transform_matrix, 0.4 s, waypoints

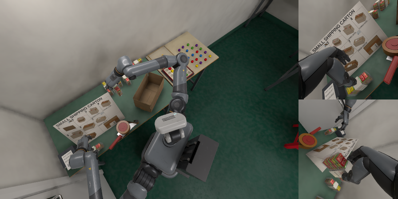R 536 -155 1142, 33 -10 -94, 30 96 0, 32, tips 17 22 124, 26 70 125, 6 70 124, -14 43 56. L 495 244 990, 0 0 -100, -82 57 0, 58, tips 17 -8 124, 27 -83 125, 6 -82 125, -13 -40 67. Base. Camera 79 119 1968, 21 -33 -92, -87 -49 -2
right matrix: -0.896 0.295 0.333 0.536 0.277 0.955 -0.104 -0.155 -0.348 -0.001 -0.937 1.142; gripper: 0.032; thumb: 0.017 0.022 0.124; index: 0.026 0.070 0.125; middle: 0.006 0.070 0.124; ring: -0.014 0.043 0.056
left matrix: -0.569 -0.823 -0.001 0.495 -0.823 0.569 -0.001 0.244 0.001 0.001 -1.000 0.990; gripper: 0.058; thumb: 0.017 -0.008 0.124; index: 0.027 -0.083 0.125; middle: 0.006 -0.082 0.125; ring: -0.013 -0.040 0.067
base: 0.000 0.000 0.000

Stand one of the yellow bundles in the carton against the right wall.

right matrix: -0.936 -0.071 0.345 0.480 -0.066 0.997 0.026 -0.227 -0.346 0.002 -0.938 1.119; gripper: 0.017; thumb: 0.017 0.040 0.119; index: 0.025 0.061 0.123; middle: 0.006 0.062 0.121; ring: -0.013 0.043 0.056
left matrix: -0.426 -0.905 -0.002 0.502 -0.905 0.426 0.006 0.290 -0.004 0.004 -1.000 0.929; gripper: 0.053; thumb: 0.017 -0.013 0.123; index: 0.027 -0.080 0.124; middle: 0.006 -0.079 0.124; ring: -0.013 -0.040 0.066
